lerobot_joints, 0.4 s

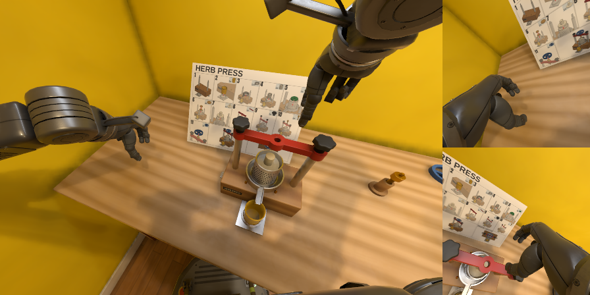R joints 152 46 -108 126 101 -100 104, 355 -204 298, -1 0 -100, 83 -56 -1, 56, tips 15 12 124, 23 82 125, 6 82 125, -10 40 66, -21 39 59. L joints 103 60 -87 133 65 -84 73, 419 202 143, 0 0 -100, -100 0 0, 52, tips 15 -13 125, 24 -80 126, 7 -80 125, -10 -40 66, -22 -40 60. Torso joints 262. Base. Head -5 45. Camera 104 -7 488, 65 -6 -76, -8 -100 1
{"right_j1.pos": 152.1, "right_j2.pos": 46.0, "right_j3.pos": -107.6, "right_j4.pos": 126.2, "right_j5.pos": 101.3, "right_j6.pos": -99.9, "right_j7.pos": 104.3, "right_grip.pos": 58, "right_thumb_x.pos": 14.8, "right_thumb_y.pos": 11.5, "right_thumb_z.pos": 124.3, "right_index_x.pos": 23.4, "right_index_y.pos": 81.7, "right_index_z.pos": 125.2, "right_middle_x.pos": 6.3, "right_middle_y.pos": 82.5, "right_middle_z.pos": 125.2, "right_ring_x.pos": -9.8, "right_ring_y.pos": 40.2, "right_ring_z.pos": 65.8, "right_little_x.pos": -21.4, "right_little_y.pos": 39.4, "right_little_z.pos": 59.3, "left_j1.pos": 102.9, "left_j2.pos": 60.4, "left_j3.pos": -87.2, "left_j4.pos": 132.6, "left_j5.pos": 65.0, "left_j6.pos": -83.7, "left_j7.pos": 73.2, "left_grip.pos": 54, "left_thumb_x.pos": 14.6, "left_thumb_y.pos": -13.4, "left_thumb_z.pos": 124.7, "left_index_x.pos": 23.6, "left_index_y.pos": -79.8, "left_index_z.pos": 125.7, "left_middle_x.pos": 6.6, "left_middle_y.pos": -80.1, "left_middle_z.pos": 125.4, "left_ring_x.pos": -10.1, "left_ring_y.pos": -40.0, "left_ring_z.pos": 65.9, "left_little_x.pos": -21.8, "left_little_y.pos": -39.5, "left_little_z.pos": 59.6, "t1.pos": 262.2, "forward.pos": 0.0, "left.pos": 0.0, "turn_left.pos": 0.0, "pan.pos": -4.7, "tilt.pos": 45.4}

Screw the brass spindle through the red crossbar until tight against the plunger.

{"right_j1.pos": 153.3, "right_j2.pos": 70.6, "right_j3.pos": -106.3, "right_j4.pos": 131.3, "right_j5.pos": 95.2, "right_j6.pos": -97.7, "right_j7.pos": 71.5, "right_grip.pos": 58, "right_thumb_x.pos": 14.9, "right_thumb_y.pos": 11.0, "right_thumb_z.pos": 124.3, "right_index_x.pos": 23.4, "right_index_y.pos": 81.9, "right_index_z.pos": 125.2, "right_middle_x.pos": 6.3, "right_middle_y.pos": 82.6, "right_middle_z.pos": 125.2, "right_ring_x.pos": -9.8, "right_ring_y.pos": 40.2, "right_ring_z.pos": 65.8, "right_little_x.pos": -21.0, "right_little_y.pos": 39.0, "right_little_z.pos": 59.0, "left_j1.pos": 103.0, "left_j2.pos": 60.3, "left_j3.pos": -87.2, "left_j4.pos": 132.6, "left_j5.pos": 65.1, "left_j6.pos": -83.8, "left_j7.pos": 73.2, "left_grip.pos": 54, "left_thumb_x.pos": 14.7, "left_thumb_y.pos": -13.5, "left_thumb_z.pos": 124.7, "left_index_x.pos": 23.6, "left_index_y.pos": -79.9, "left_index_z.pos": 125.7, "left_middle_x.pos": 6.6, "left_middle_y.pos": -80.1, "left_middle_z.pos": 125.3, "left_ring_x.pos": -10.2, "left_ring_y.pos": -39.9, "left_ring_z.pos": 65.9, "left_little_x.pos": -21.9, "left_little_y.pos": -39.7, "left_little_z.pos": 59.1, "t1.pos": 261.9, "forward.pos": 0.0, "left.pos": 0.1, "turn_left.pos": 0.0, "pan.pos": -4.8, "tilt.pos": 45.4}
